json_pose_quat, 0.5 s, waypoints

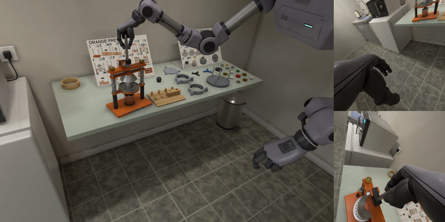R 648 -372 1134, 0 1 -100, 93 -38 0, 6, tips 14 35 124, 21 56 125, 5 56 125, -11 41 60, -27 38 55. L 200 256 947, -14 -15 -98, -99 10 12, 59, tips 15 -9 124, 24 -84 125, 5 -84 126, -11 -40 66, -27 -37 60. Base. Camera 654 650 1479, -18 -79 -58, -98 18 6
{"right": {"position": [0.648, -0.372, 1.134], "rotation": [0.004, -0.830, -0.558, -0.003], "gripper": 0.006, "thumb": [0.014, 0.035, 0.124], "index": [0.021, 0.056, 0.125], "middle": [0.005, 0.056, 0.125], "ring": [-0.011, 0.041, 0.060], "little": [-0.027, 0.038, 0.055]}, "left": {"position": [0.200, 0.256, 0.947], "rotation": [0.103, 0.670, -0.735, 0.010], "gripper": 0.059, "thumb": [0.015, -0.009, 0.124], "index": [0.024, -0.084, 0.125], "middle": [0.005, -0.084, 0.126], "ring": [-0.011, -0.040, 0.066], "little": [-0.027, -0.037, 0.060]}, "base": [0.000, 0.000, 0.000]}

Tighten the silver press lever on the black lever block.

{"right": {"position": [0.648, -0.373, 1.134], "rotation": [0.000, -0.999, -0.047, 0.002], "gripper": 0.000, "thumb": [0.017, 0.047, 0.120], "index": [0.020, 0.050, 0.122], "middle": [0.005, 0.050, 0.122], "ring": [-0.012, 0.042, 0.056], "little": [-0.027, 0.039, 0.052]}, "left": {"rotation": [0.103, 0.670, -0.735, 0.011], "thumb": [0.015, -0.010, 0.124], "ring": [-0.012, -0.041, 0.065], "little": [-0.027, -0.037, 0.059]}}
